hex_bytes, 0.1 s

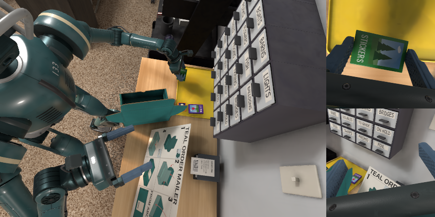R -19 458 65, 90 7 43, 43 -36 -83, 110. L 198 845 539, 49 87 -12, -22 -1 -97, 79. Base. Camera 917, 10 93 35, 99 -10 0

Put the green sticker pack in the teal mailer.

8008008008008008000007E68E878075E80C8F35F4800800800
